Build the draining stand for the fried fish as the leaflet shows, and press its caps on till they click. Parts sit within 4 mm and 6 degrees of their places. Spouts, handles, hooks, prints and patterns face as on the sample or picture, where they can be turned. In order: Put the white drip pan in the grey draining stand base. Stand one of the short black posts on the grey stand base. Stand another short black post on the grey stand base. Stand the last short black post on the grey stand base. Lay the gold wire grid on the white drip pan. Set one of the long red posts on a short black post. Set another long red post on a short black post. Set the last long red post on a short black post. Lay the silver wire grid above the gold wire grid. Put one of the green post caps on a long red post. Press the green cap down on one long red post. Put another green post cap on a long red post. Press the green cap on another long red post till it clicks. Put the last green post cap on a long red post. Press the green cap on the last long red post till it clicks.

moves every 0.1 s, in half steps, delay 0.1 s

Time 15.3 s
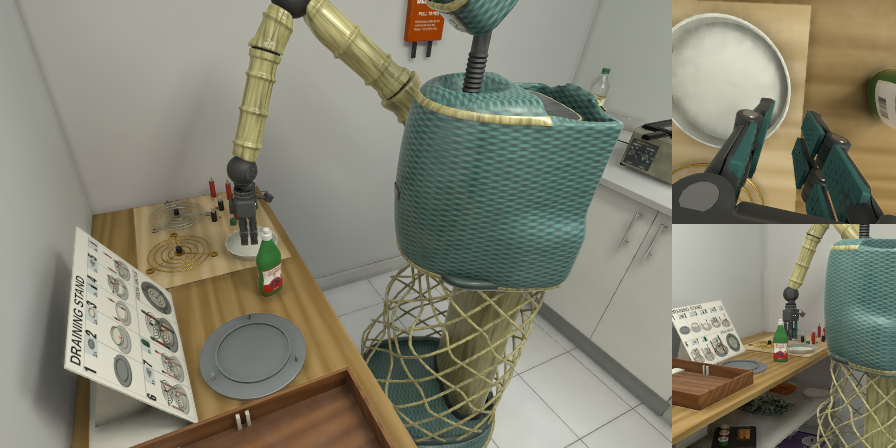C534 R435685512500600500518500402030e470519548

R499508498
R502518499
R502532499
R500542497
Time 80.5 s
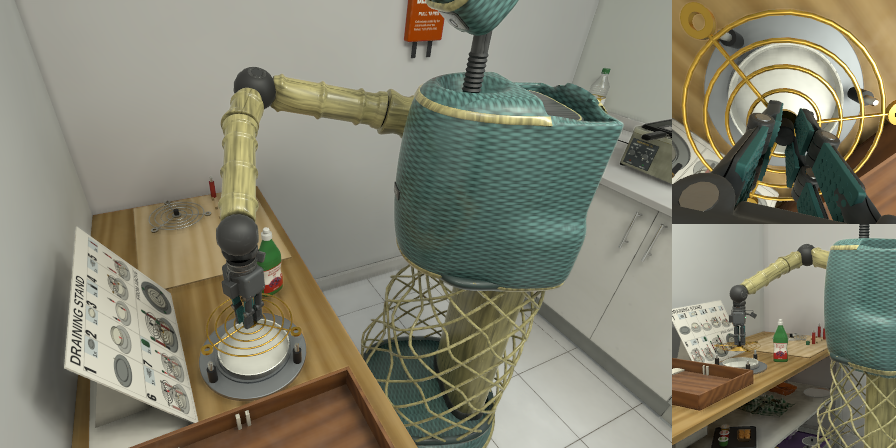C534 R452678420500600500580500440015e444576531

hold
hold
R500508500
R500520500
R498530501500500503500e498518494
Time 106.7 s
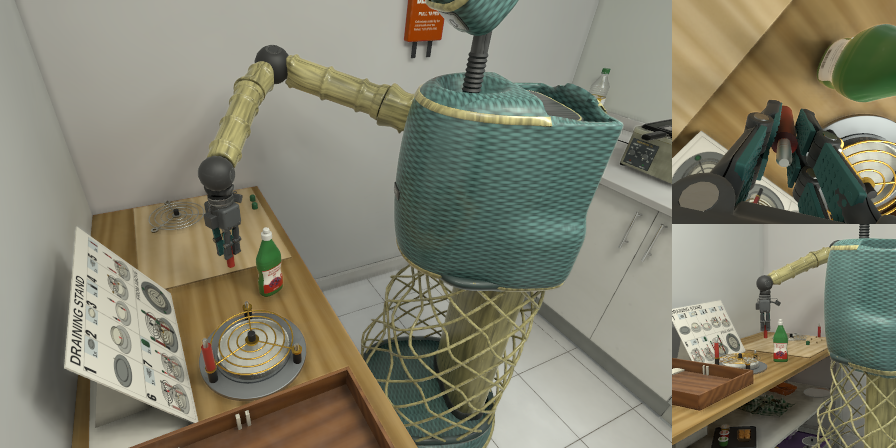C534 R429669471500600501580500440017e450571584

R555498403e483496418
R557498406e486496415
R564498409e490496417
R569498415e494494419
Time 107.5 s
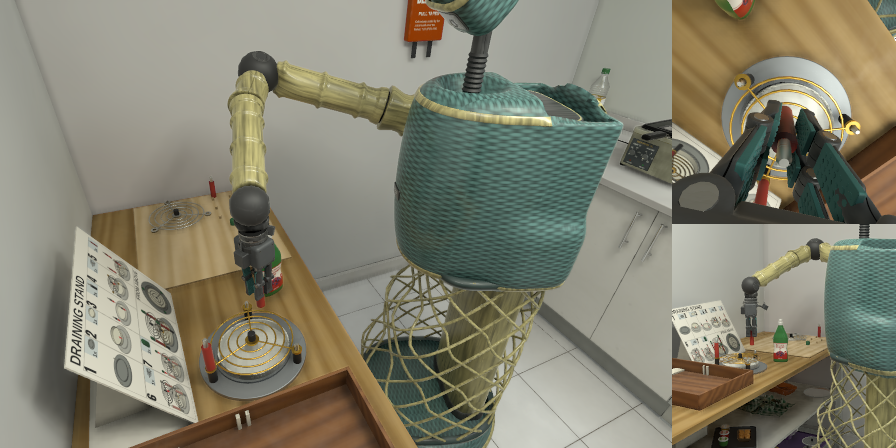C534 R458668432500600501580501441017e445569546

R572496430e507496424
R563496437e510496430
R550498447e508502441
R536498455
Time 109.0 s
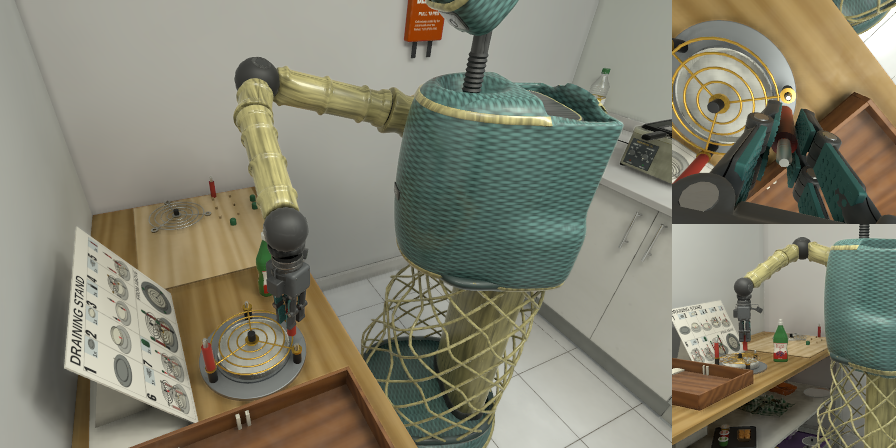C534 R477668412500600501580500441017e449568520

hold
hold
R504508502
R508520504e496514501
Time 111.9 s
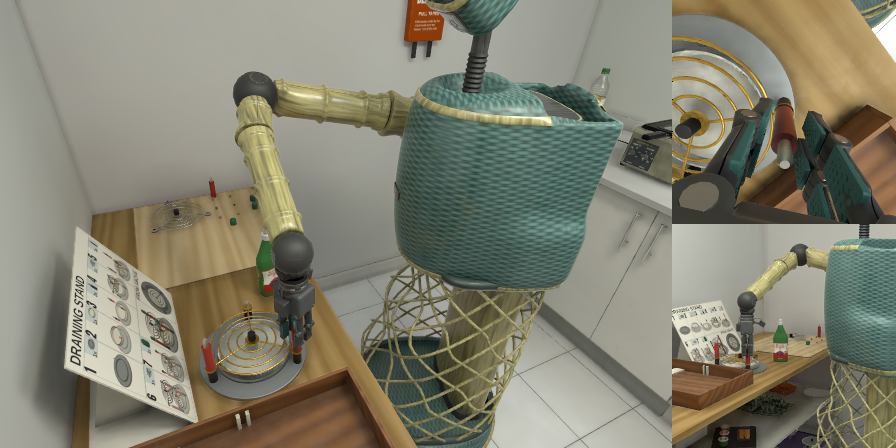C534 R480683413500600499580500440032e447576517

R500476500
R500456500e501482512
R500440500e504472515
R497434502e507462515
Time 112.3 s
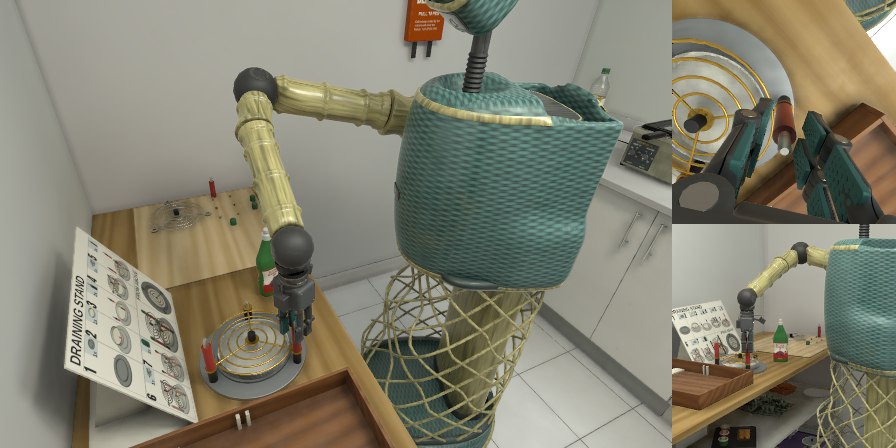C534 R480678413500600500580500440032e447573519

R492432506500500500503e506462521
R476438518e500470540
R458448537e496478558
R438458554500502500500e494482575
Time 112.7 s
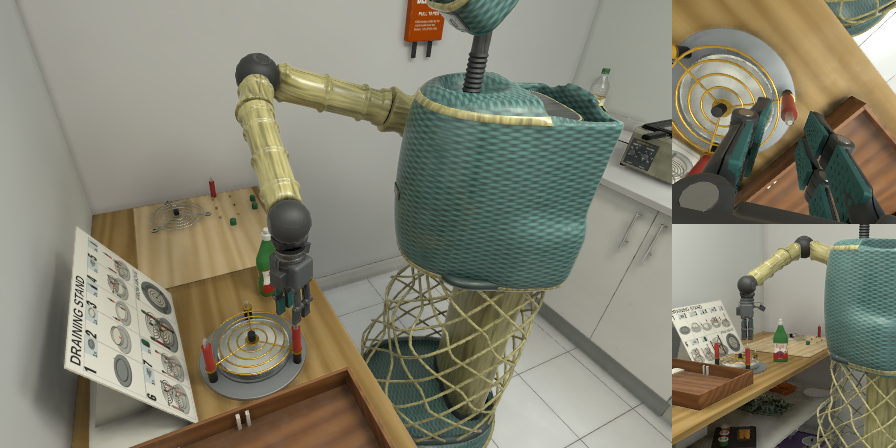C534 R477664415500600499580500441035e448565524

R430466566502504499500e494486585
R427476573502504499500e497490585
R427484573500504500500e499496584
R427488576500506500500e501498584
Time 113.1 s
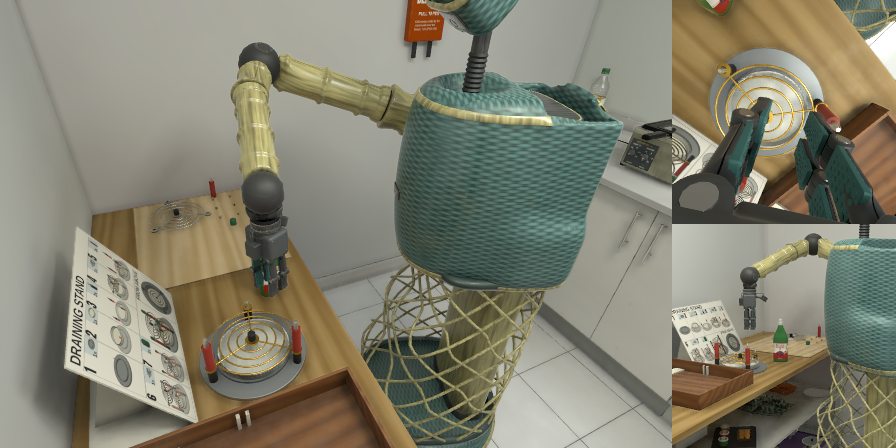C534 R463656429500600499579500439035e447562542

R428490580500508500500e504500585
R431494580501508502500e506502581
R433496581503508500500e508504580
R435498582502508499500e511504577
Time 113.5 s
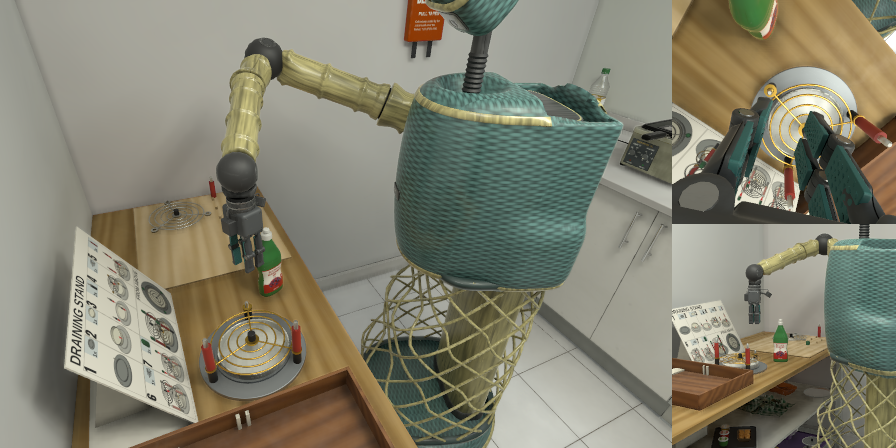C534 R447654446500600499576499435035e448562562

R437500586500510500500e513506580
R442502589501510502500e517504578
R445502590501508502500e518508577
R448504590501508502500e521508574
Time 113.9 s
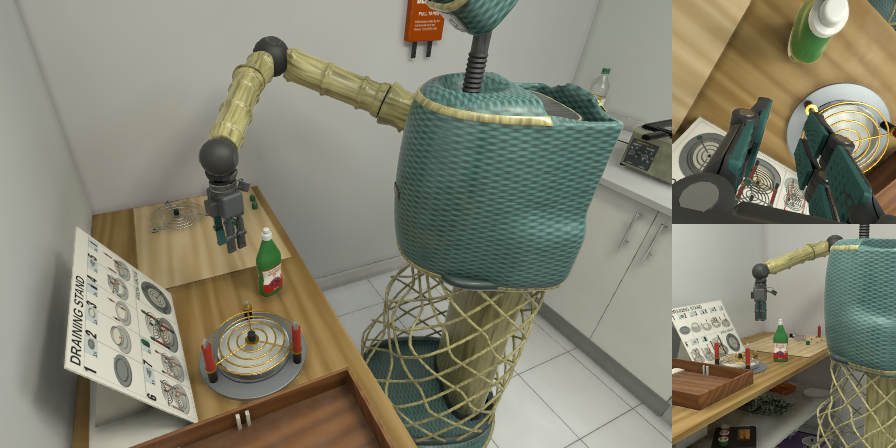C534 R433654465500600499571499430035e451564579

R450506593503508500500e523508573
R451506595502508499500e524510572
R454508595500508500500e527510572
R458510597501508502500e530512573
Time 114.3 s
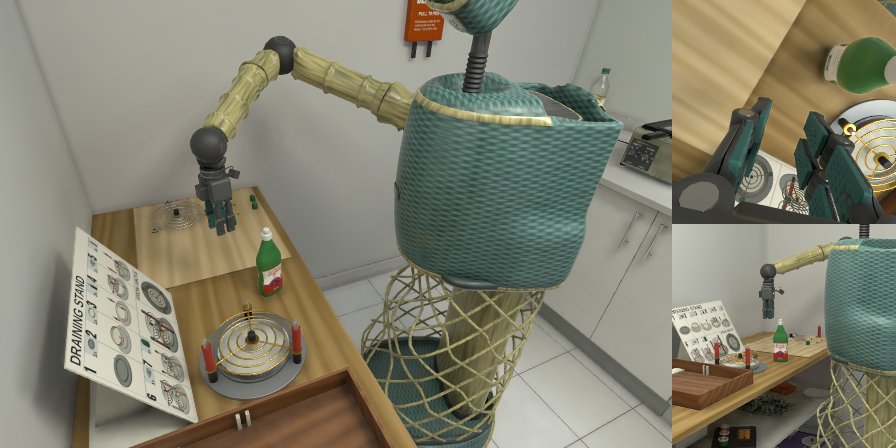C534 R422655486500600499567499425035e456566596

R461510597501508502500e532512569
R464510598502510499500e532514566
R464510598502510499500e533516563
R465512599501508502500e536516563
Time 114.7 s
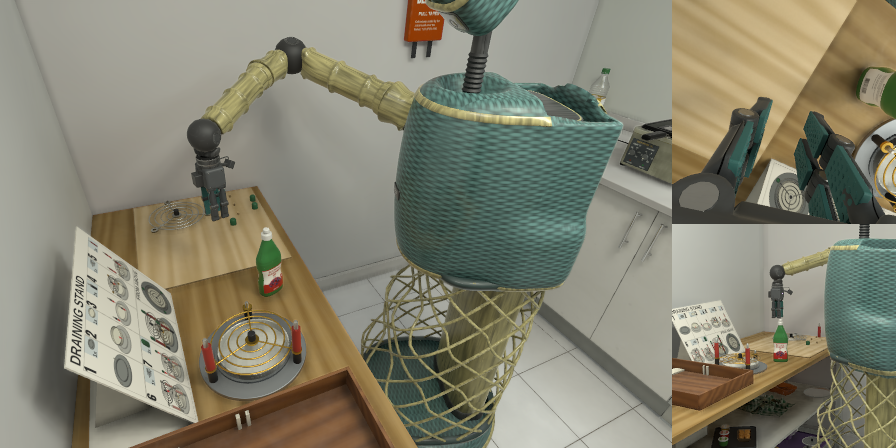C534 R413657507500600499562499421035e463569612

R468514600501508502500e536514558
R468514600500508500500e536514553
R469514599502508499500e536514551
R471516597503508500500e534518547
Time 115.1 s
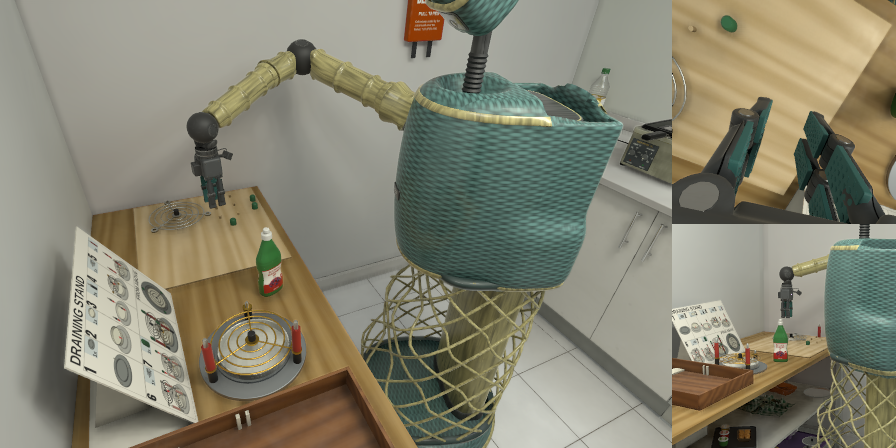C534 R405660530500600499556499417035e471573625

R471516597501508502500e534518545
R471516600501510502500e535514543
R471516600501510502500e532518539
R471516600502508499500e528520534
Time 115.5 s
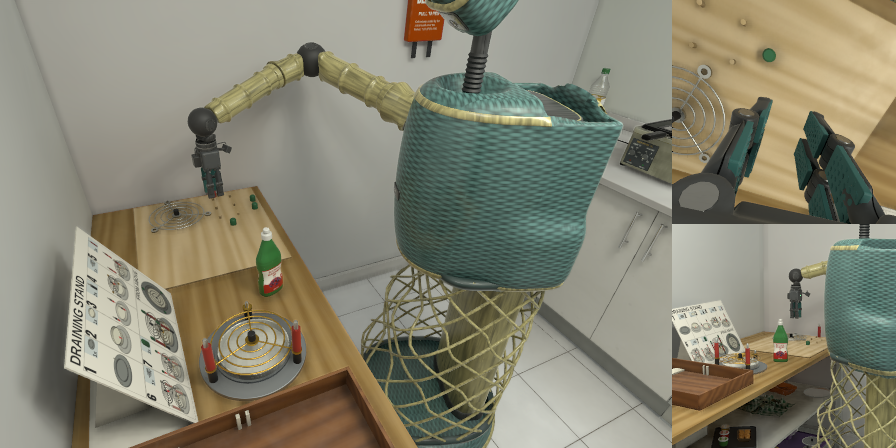C534 R399664552500600499551500414035e479577636

R469518599502508499500e527514529
R468518597501508502500e525514526
R467518598501508502500e520518523
R467518598501506502500e517518519
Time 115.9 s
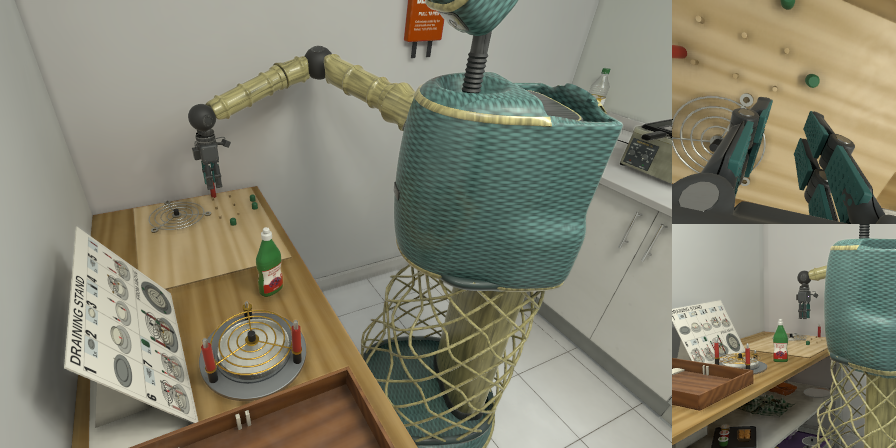C534 R391668574500600499545499411035e485580643

R465518597501506502500e514514515
R464518595e507516510
R463518593503504500500e501518504
R467520585
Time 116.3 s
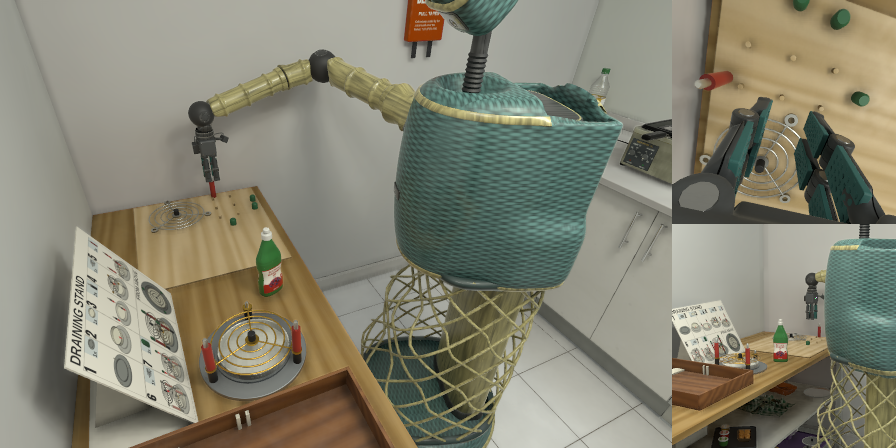C534 R383672595500600499542499409035e488584646

R470518576500502500500
R473514561
R480512546
R486510528
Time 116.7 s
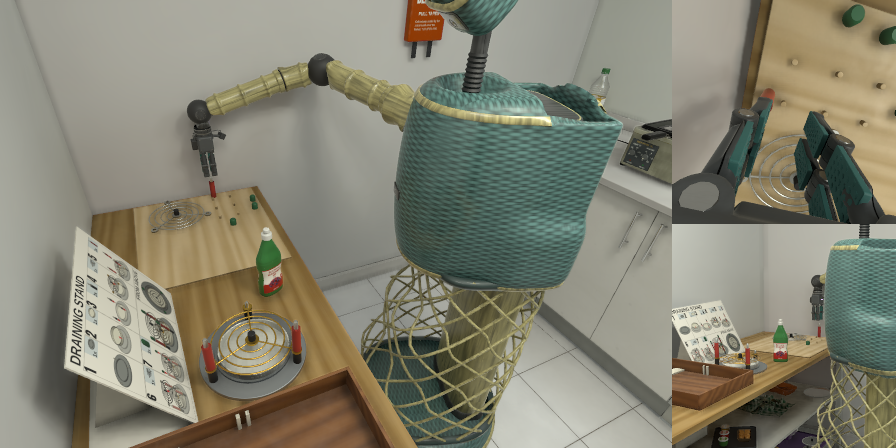C534 R376676613501600499540499408035e487587646

R492504516
R496500505
hold
hold
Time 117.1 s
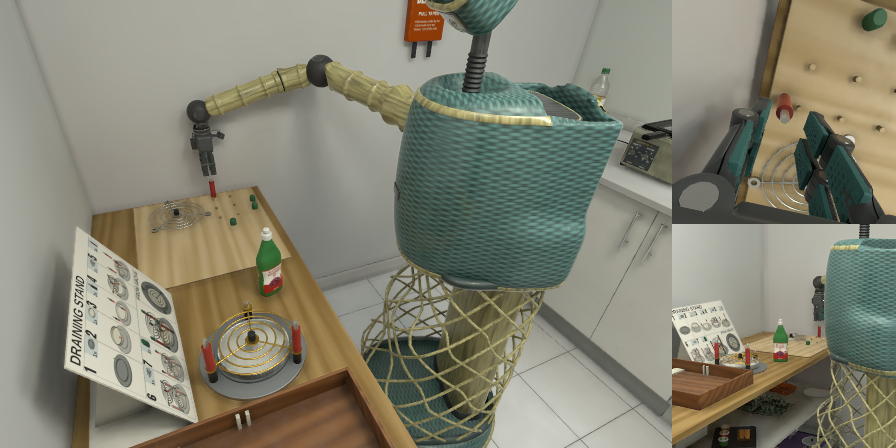C534 R374678618501600499540499408035e486588645

hold
hold
R500498497
R502496496e502506503
hold
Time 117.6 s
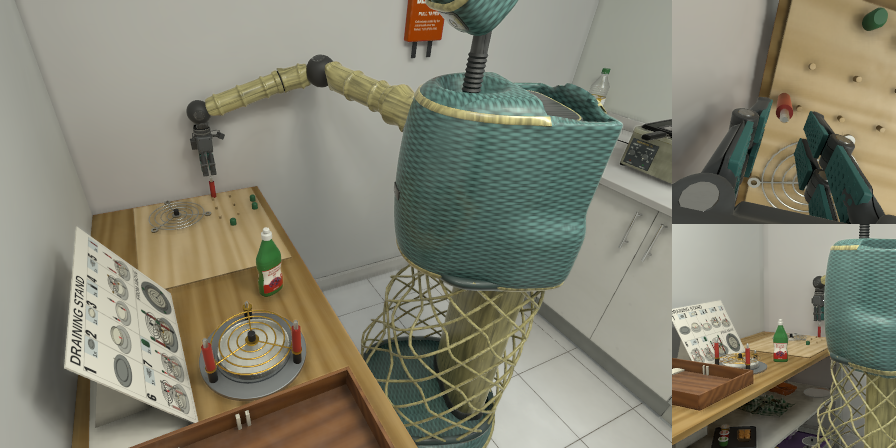C534 R374678617500600500540500408035e486588645

hold
hold
R502510499
R503522500
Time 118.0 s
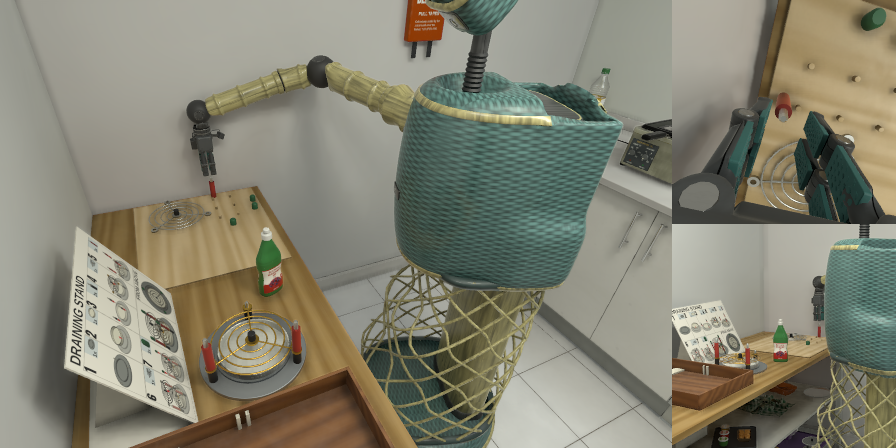C534 R374678617500600500540500408035e486589645

R503542500
R503556500
R502558499
R502550499e491522494
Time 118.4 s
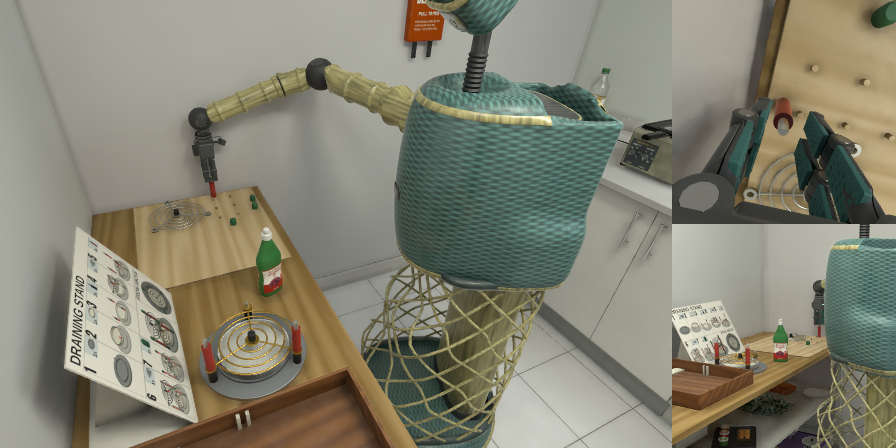C534 R375686617501600500540499408035e485591645

R500532500501500502500e496518498
R500518500e500512500
R500508497
hold
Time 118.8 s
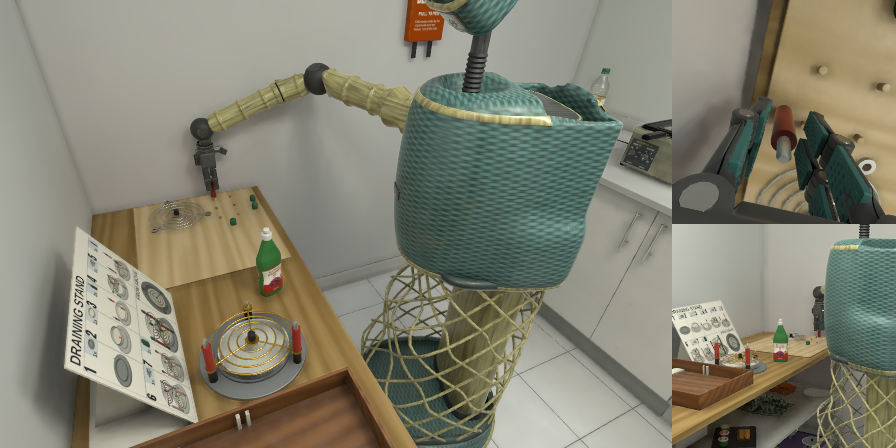C534 R375695617500600500540500408035e484595644

hold
R500498500500500500465
hold
R502498499
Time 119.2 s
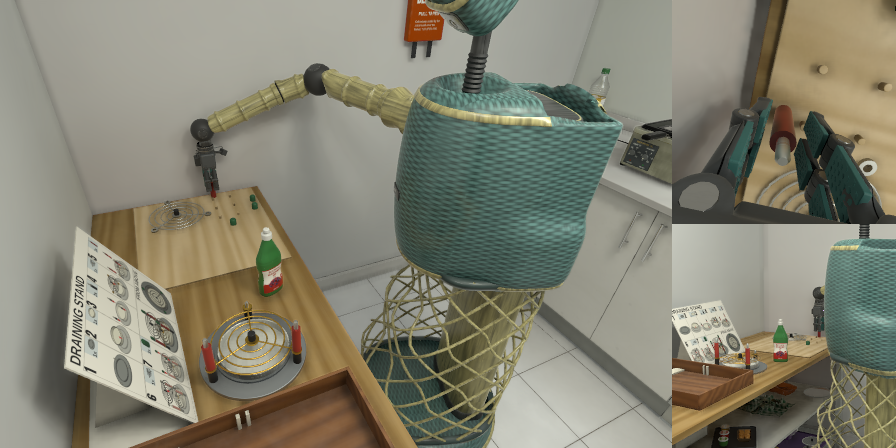C534 R375695617500600500540500408033e484595644

hold
hold
hold
R500488500
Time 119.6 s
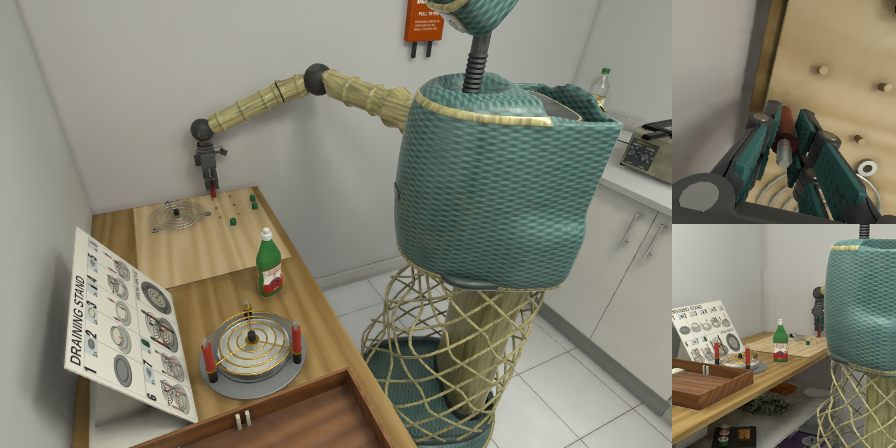C534 R375695617500600500540500408017e484595644

R500480497
R506476485
R513478468
R522478446
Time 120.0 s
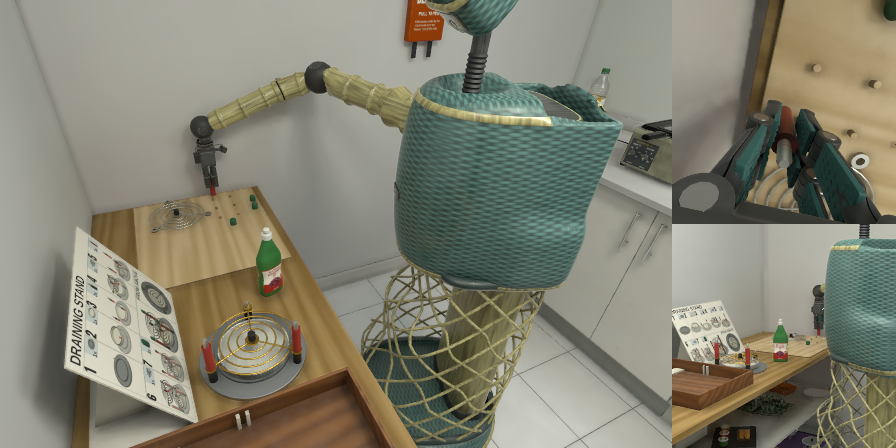C534 R376691615500600500540500408017e484594644

R527476427500502500500e505486504
R533476415500504500500e504486502
R536476405499504498500e496484495
R536476402499506498500e494482492
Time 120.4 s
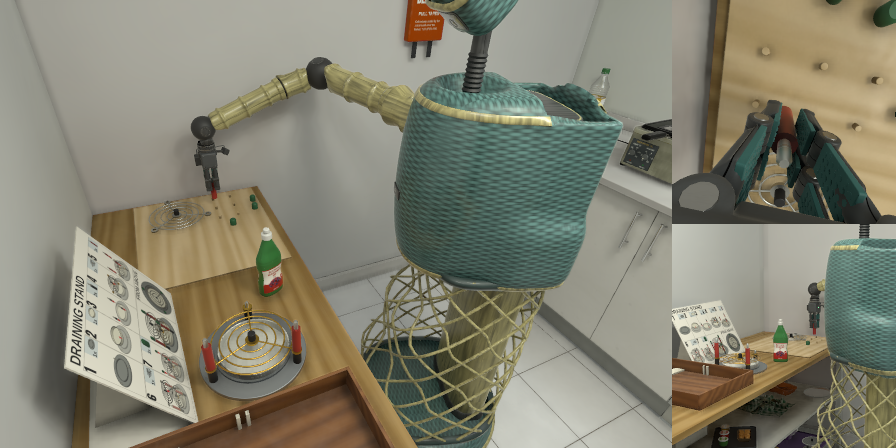C534 R382687599500600500538501407017e486590645

R538480401499506498500e489486488
R537480399499508498500e486484485
R535480401500508500500e483480481
R538484401500508500500e481482479
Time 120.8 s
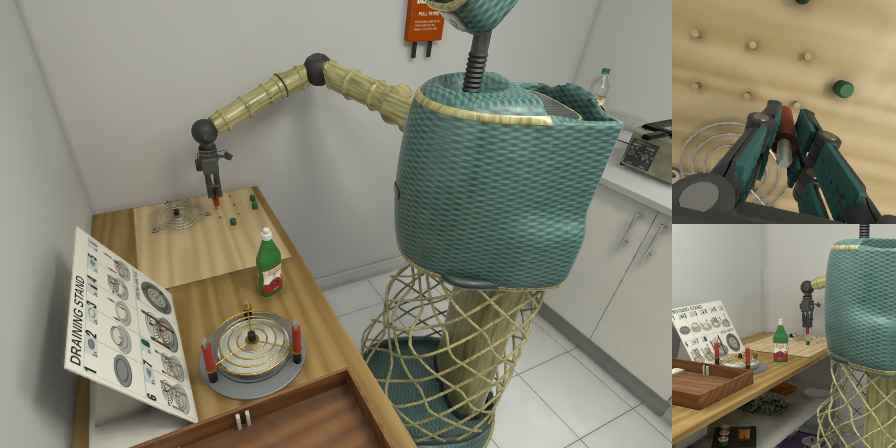C534 R390682577500600500533500406017e484586643

R537486399499510498500e479484476
R537484399499510498500e473488471
R537486399499508498500e470488467
R537488399498508501500e469484463
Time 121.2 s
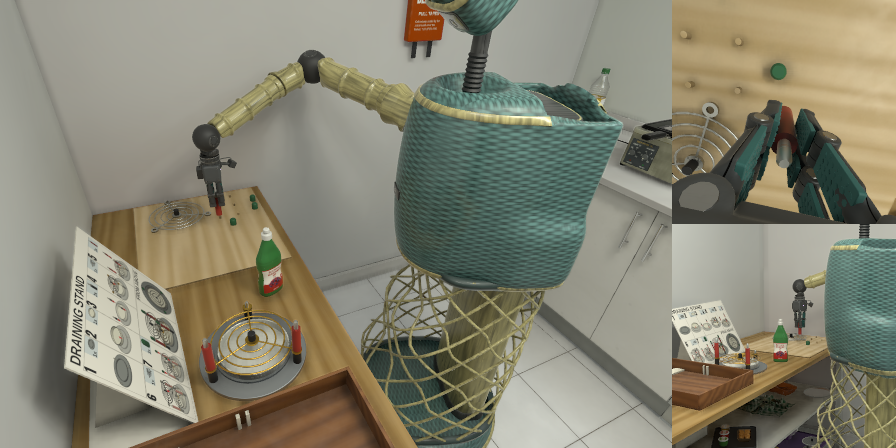C534 R398679556500600501526500403017e478583637

R537488399498508501500e469484459
R535488401500508500500e466486455
R537490399499510498500e464490452
R537492399499510498500e462488446
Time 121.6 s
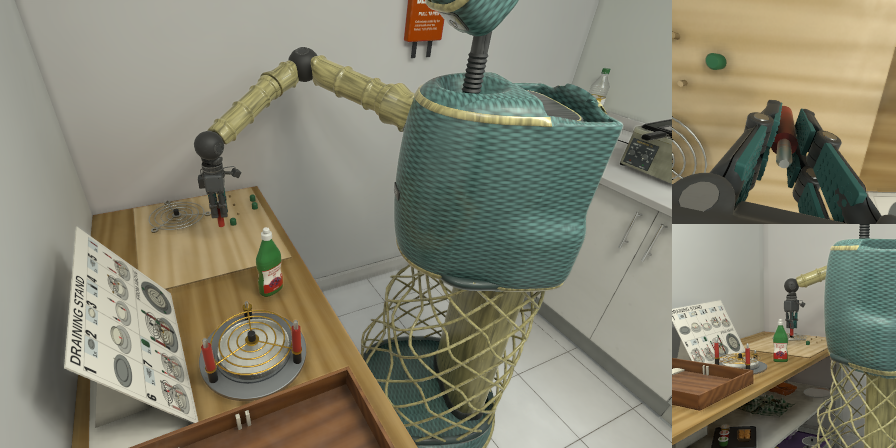C534 R406676534500600501520501402017e471579628

R537492399500508500500e462490443
R537490399500508500500e463486438
R537490399499508498500e463486435
R537490399499508498500e465488434
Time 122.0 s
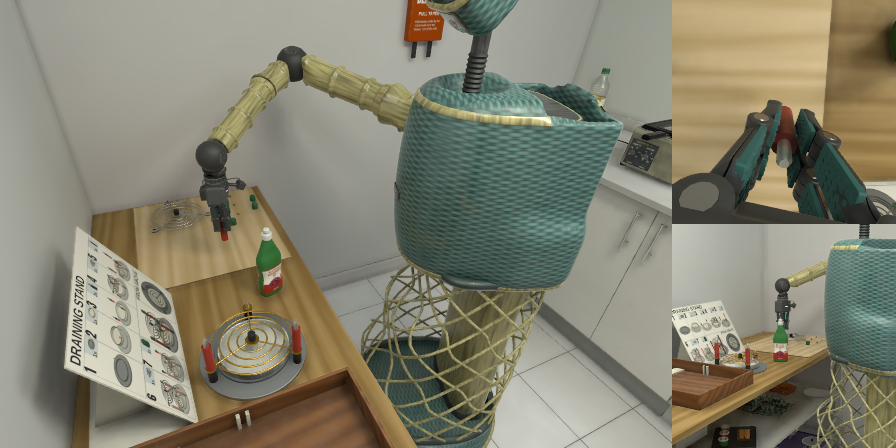C534 R415675511500600501513501401017e463576615

R539490400498510501500e466492433
R539488400498510501500e468490429
R536488402500508500500e469488423
R538488401500508500500e472488423
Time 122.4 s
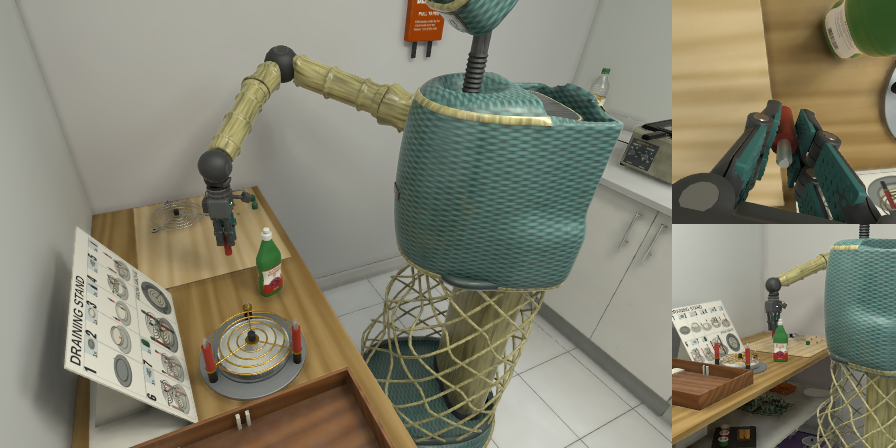C534 R423672490500600500506500400017e455573599

R539486400499508498500e474490419
R539486403499506498500e478490421
R540486404498504501500e481488419
R536488412498504501500e485492424
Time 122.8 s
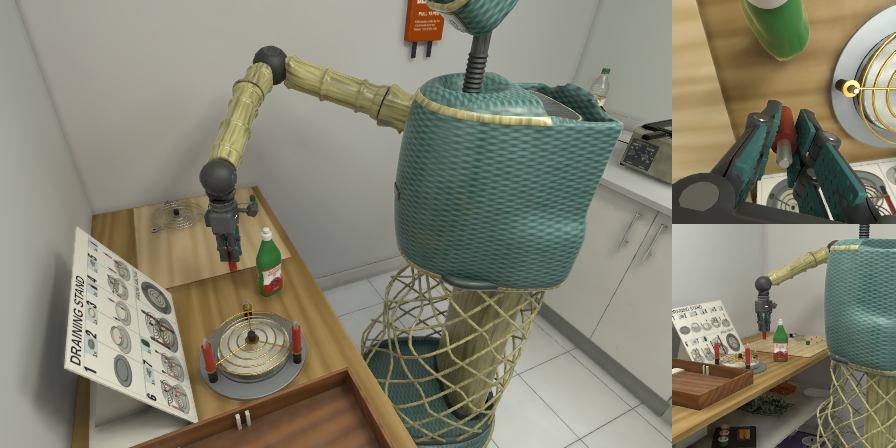C534 R432670468501600501501501400017e449571581

R532490420e487498430
R524494436e490500444
R521496451e495498456
R515498466e497498472
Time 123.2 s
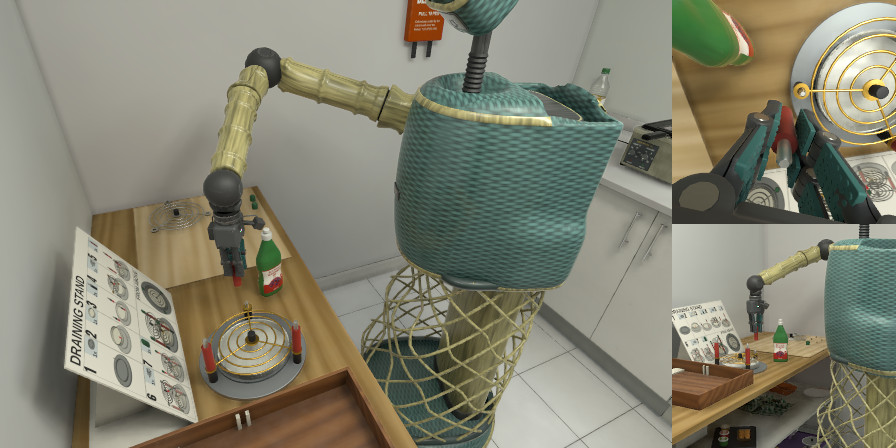C534 R438668452500600500499500400017e446570565

R509498478e497502480
hold
hold
hold
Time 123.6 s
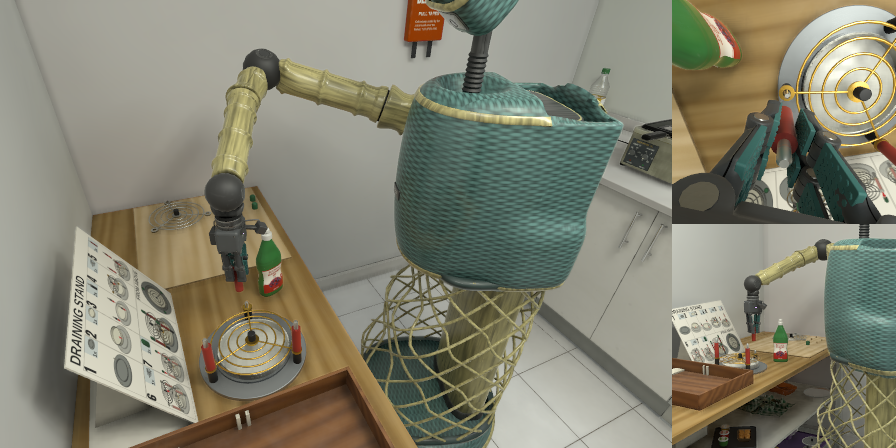C534 R440668448500600500499500400017e446570560

hold
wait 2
R500500503
hold
hold
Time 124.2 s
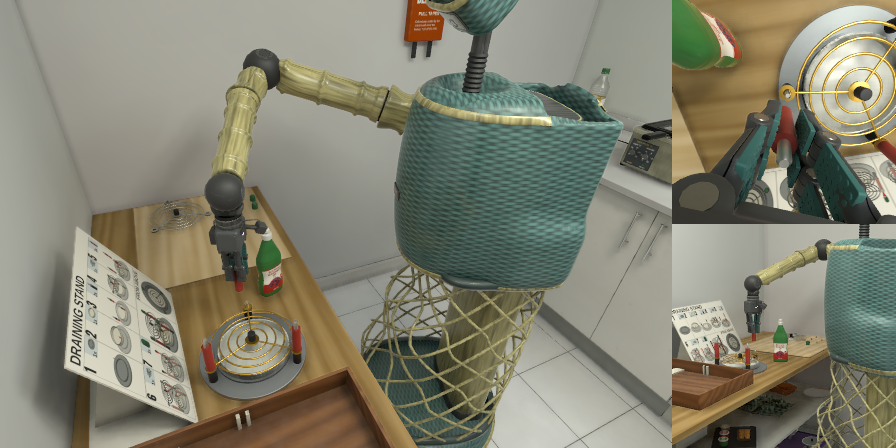C534 R440668448500600500499500400017e446570561

R500500500
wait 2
R506508498
R512520496
R518534497
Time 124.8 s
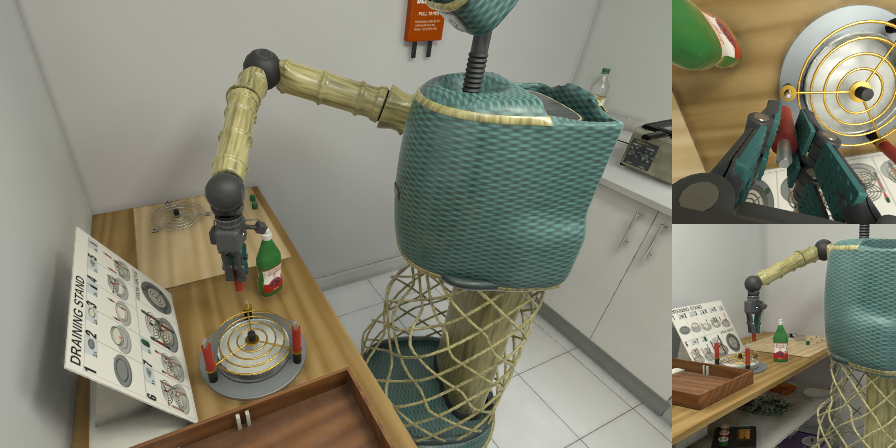C534 R440669448500600500499500400017e446570560

R519544495e494520489
R513544498e493528490
R506538498e494524492
R502534499e495520494
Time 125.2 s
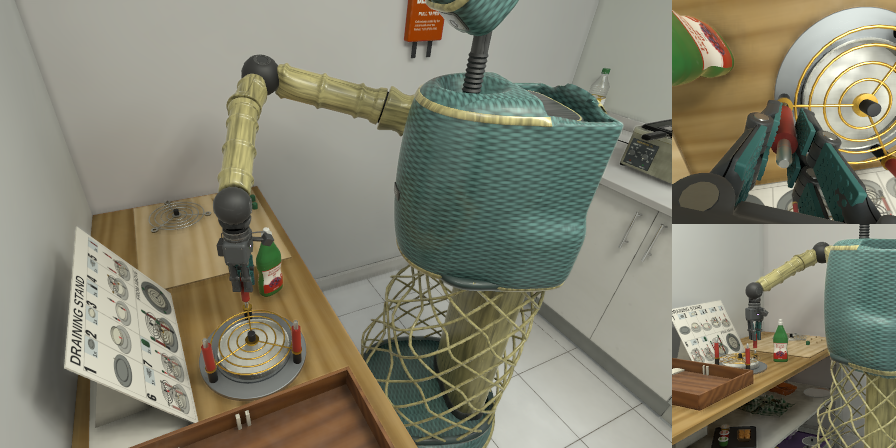C534 R443677448500600500499500400017e444574558

R500532500e496518495
R501528502e496518495
R500524500
R500520500
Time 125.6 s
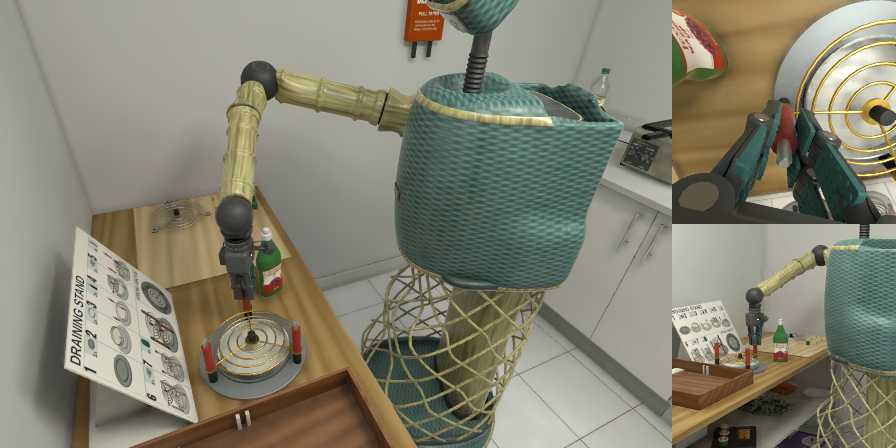C534 R443683448500600500499500400017e444577557

hold
hold
R502512499
R502504499500500500515
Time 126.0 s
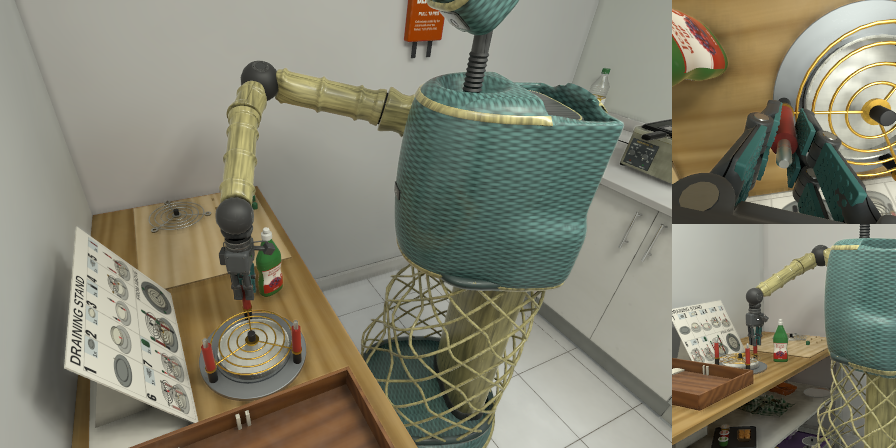C534 R443683448500600500499500400017e444577557

R502502499
R500502500
hold
R501496502
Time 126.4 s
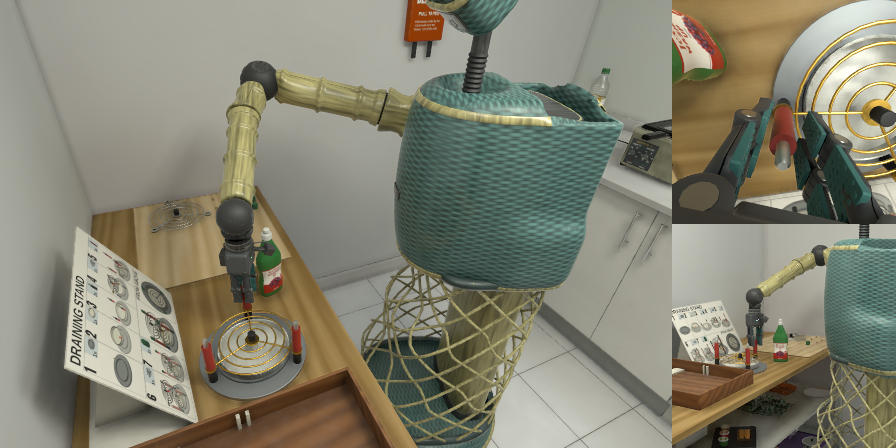C534 R443684447500600500499500400032e444577557

R500490500
R500478500e502492506
R500458500e504482509
R500440500e508468511
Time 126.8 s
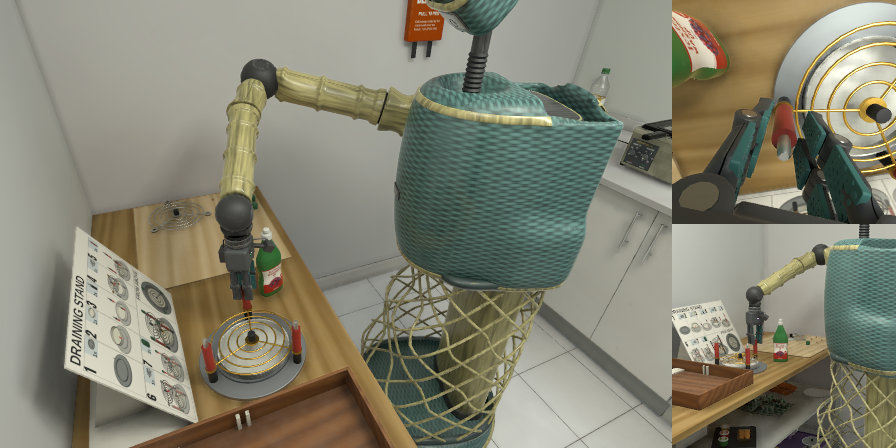C534 R443680448500600500499500400032e444576557

R498436501e510464513
R496442505500500500505e509470516
R483450521500502500500e510472530
R467456540e511480544
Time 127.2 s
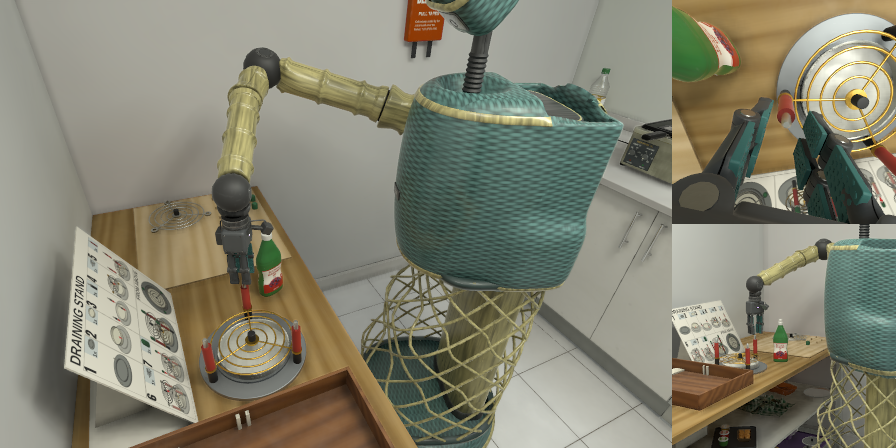C534 R443667449500600500499500400038e446569561

R450462560502504499500e513486560
R440468573502508499500e516490571
R438476577500512500500e517494572
R436482581500514500500e519496571
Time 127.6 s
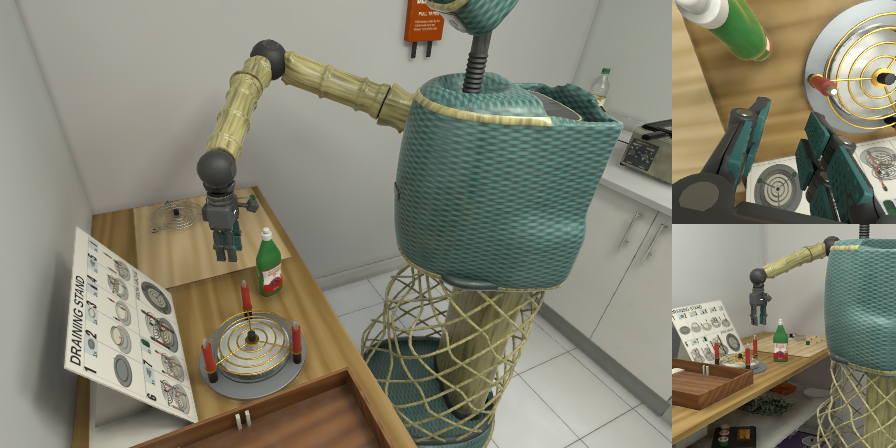C534 R431659462500600500494500400037e449565573

R437488586500516500500e519500568
R435492587501518502500e520502565
R437498586503518500500e519508561
R440502586502518499500e520508555
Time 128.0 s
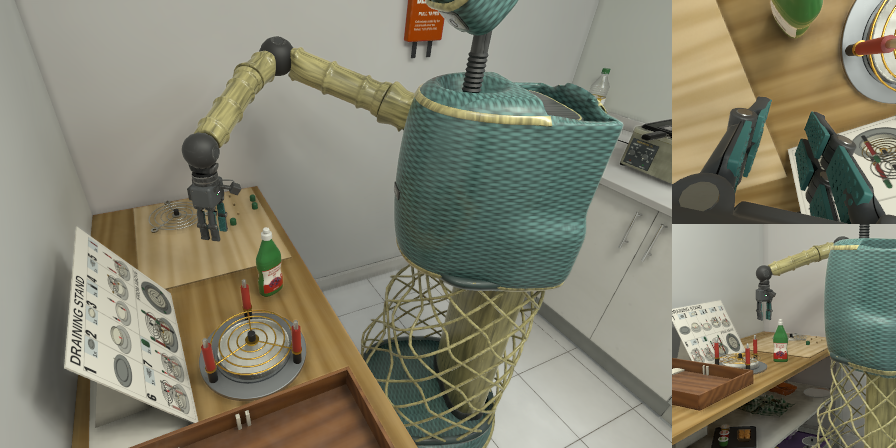C534 R417657481500600500482500402037e453565589

R440508586500520500500e520508553
R441510588501520502500e519512551
R443514586501518502500e517516545
R444520585501518502500e517514542
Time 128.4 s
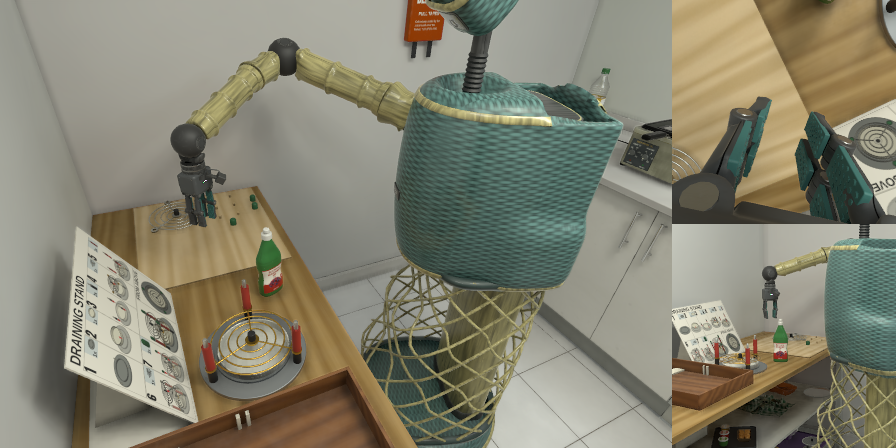C534 R404658501500600500468500405037e457568601

R444522585501518502500e515518539
R443522586500518500500e513518533
R444526585500518500500e513524533
R446528584501518502500e511522527
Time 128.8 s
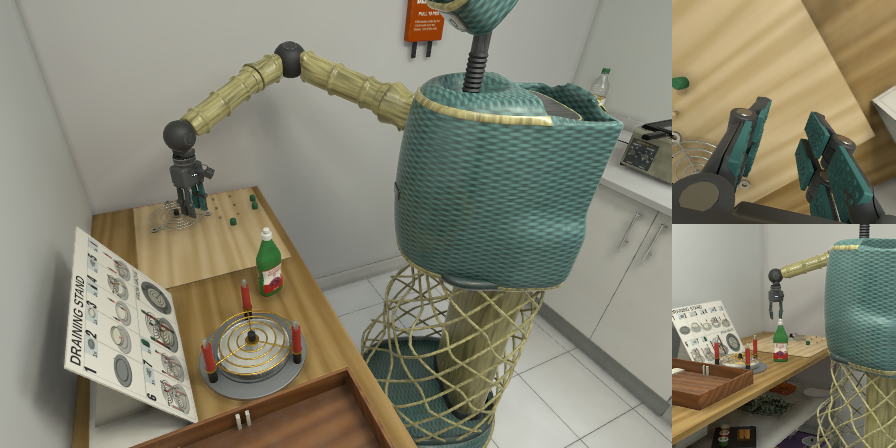C534 R391663520501600499455500411037e461572610

R444528585501520502500e510518523
R443526584501520502500e507520520
R445528582501518502500e505522516
R444528585501518502500e504524515
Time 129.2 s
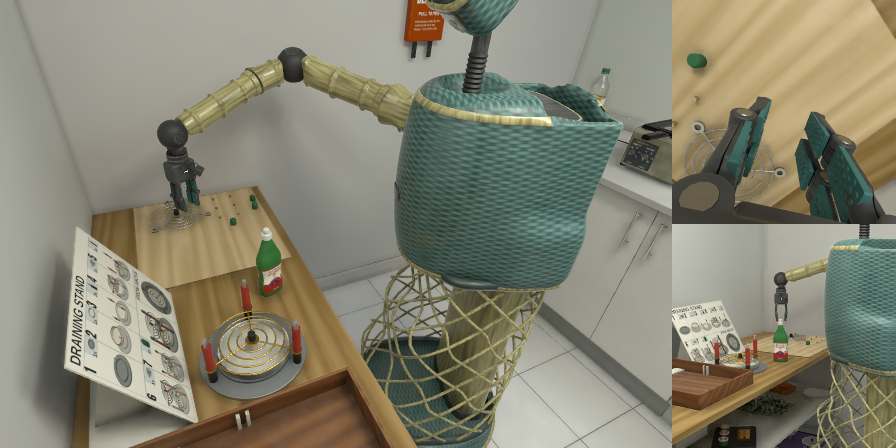C534 R378670538500600500442500419037e463577615

R443526584501518502500e500528510
R442526582500518500500e497526502
R442524579500514500500e492526496
R442522579501512502500e495524496
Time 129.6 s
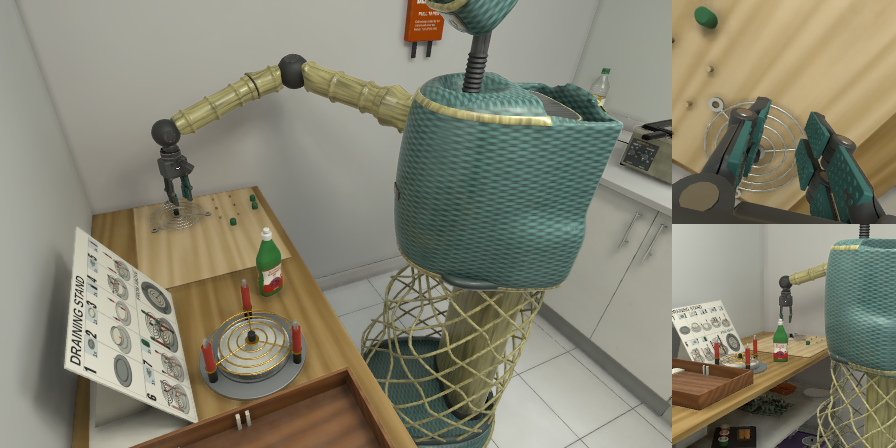C534 R365676557501600499432500427037e463583617

R446518574501508502500e491524492
R452516566501504502500e490526490
R460512550501502502500e492520489
R469510539e492516489
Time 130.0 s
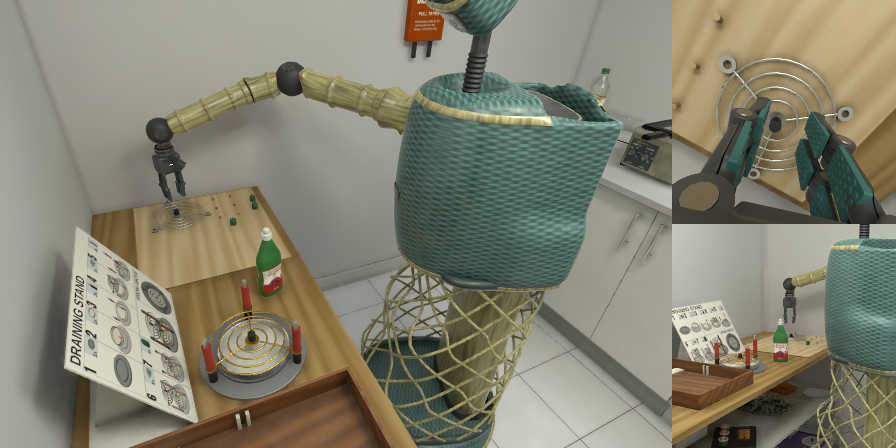C534 R354680573501600499428500431037e461589616

R479506526e493510490
R489502516e496504495
R496500505e499502498
R498498501e501504502
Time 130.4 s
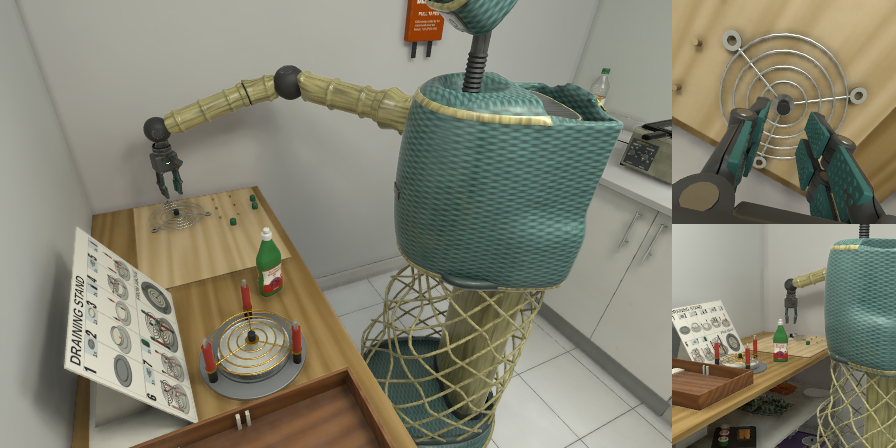C534 R350681579501600499428500431037e460591614

hold
hold
hold
hold
R502498496
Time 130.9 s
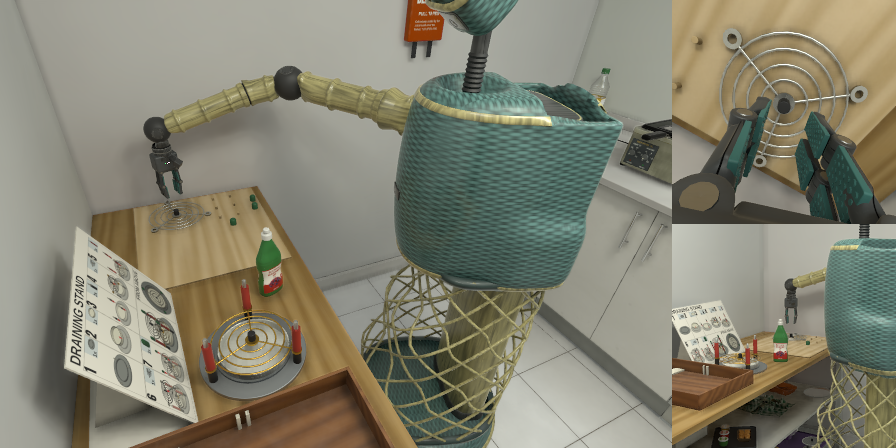C534 R349681579500600500428500431037e460592614

hold
hold
hold
R500506500
R500518500
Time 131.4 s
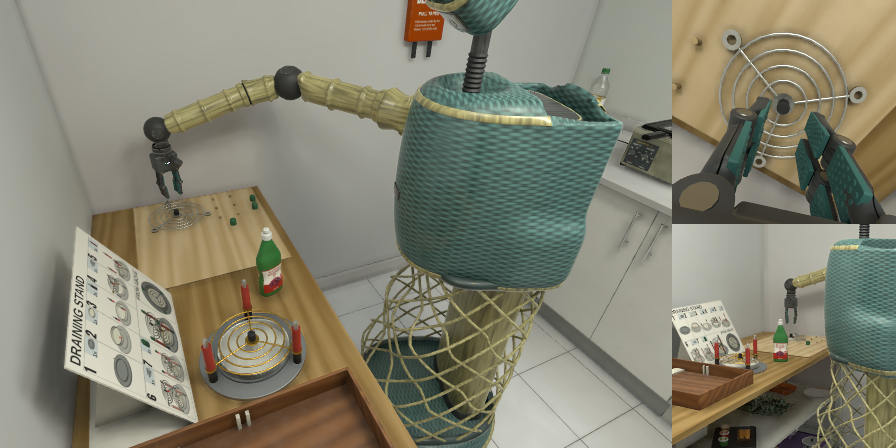C534 R350681579500600500428500431037e460592614

R500536500
R500550500
R500560500
R500560500e493534490
